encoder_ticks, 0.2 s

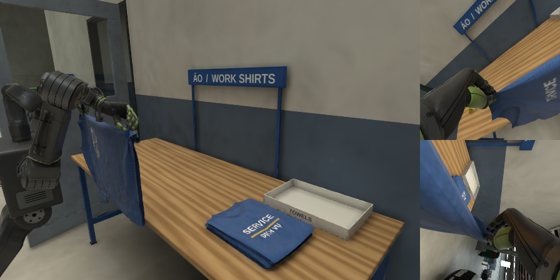R joints 165 31 -122 122 96 -116 56, 325 -279 415, -16 -79 -59, 96 -26 9, 0, tips 13 43 123, 20 58 126, 4 58 126, -13 49 121, -28 52 109. L joints 122 71 -55 121 97 -111 51, 324 300 418, 18 -1 -98, -98 -1 -18, 0, tips 15 -37 126, 21 -51 126, 5 -51 127, -12 -47 122, -28 -49 109. Torso joints 348. Base. Camera -25 -1178 619, 61 75 -26, 77 -64 -3
3928,2399,661,3439,3136,732,2682,0,13,43,123,20,58,126,4,58,126,-13,49,121,-28,52,109,3441,2851,1427,3429,3152,789,2633,0,15,-37,126,21,-51,126,5,-51,127,-12,-47,122,-28,-49,109,348,0,0,2048

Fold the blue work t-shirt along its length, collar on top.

3921,2399,659,3447,3134,735,2693,0,19,75,105,20,36,116,5,46,120,-13,49,121,-28,52,109,3432,2860,1426,3440,3149,799,2634,0,20,-79,103,19,-28,115,5,-37,120,-12,-47,122,-27,-50,109,348,0,0,2048
